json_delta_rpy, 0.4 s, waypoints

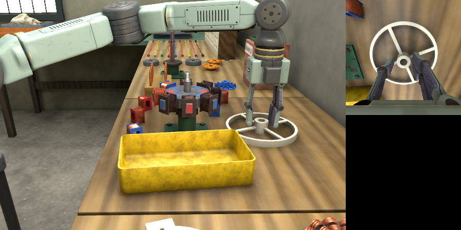R 838 166 36, 0 0 -100, 99 13 0, 46. Base. Camera 708 -534 328, -12 92 -38, 99 12 -1

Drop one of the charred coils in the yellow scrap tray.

{"arm": {"position": {"x": -60.1, "y": 42.0, "z": 88.2}, "grip": 0.35}}
